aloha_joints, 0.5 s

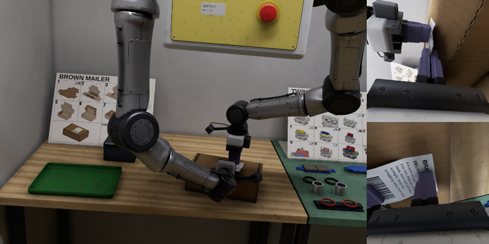R joints 36 18 -88 84 38 -72 -9, 356 -32 87, 0 0 -100, 99 -12 0, 0. L joints -17 1 -48 70 -121 -50 34, 264 -19 93, 98 -12 -15, -15 2 -99, 0. Torso joints 662. Base. Camera -938 -27 664, 93 13 -33, 16 -99 6
[-0.301, 0.021, -0.842, 1.223, -2.107, -0.870, 0.600, 0.00, 0.625, 0.307, -1.542, 1.467, 0.671, -1.257, -0.156, 0.00, 0.662, 0.000, 0.000, 0.000]

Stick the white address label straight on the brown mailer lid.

[-0.414, 0.061, -0.858, 1.307, -2.153, -0.911, 0.596, 0.42, 0.624, 0.314, -1.543, 1.490, 0.672, -1.269, -0.147, 0.30, 0.662, 0.000, 0.000, 0.000]
